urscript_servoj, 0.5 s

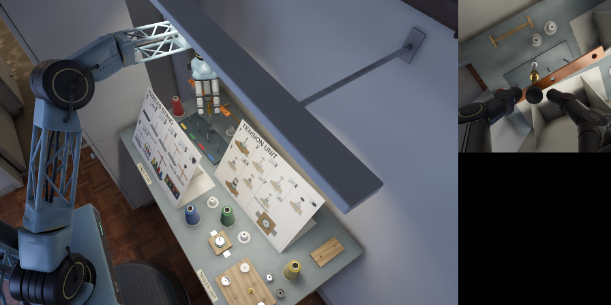R joints -56 44 -38 70 26 74 130, 715 460 1099, 0 0 -100, -36 -93 0, 38, tips 0 -32 176, 30 124 157, 0 29 178, -30 121 160. Torso joints 492. Base. Camera 419 -375 1982, 23 51 -83, 90 -44 -2
servoj([-0.9745, 0.7740, -0.6606, 1.2208, 0.4604, 1.2925, 2.2711])
rq_move(191)
set_thumb([0.000, -0.032, 0.176])
set_index([0.030, 0.124, 0.157])
set_middle([0.000, 0.029, 0.178])
set_ring([-0.030, 0.121, 0.160])
set_torso([0.492])
set_base([0.000, 0.000, 0.0000])

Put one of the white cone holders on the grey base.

servoj([-0.9670, 0.7637, -0.6610, 1.1984, 0.4588, 1.3121, 2.2731])
set_thumb([0.000, -0.033, 0.176])
set_ring([-0.030, 0.126, 0.156])
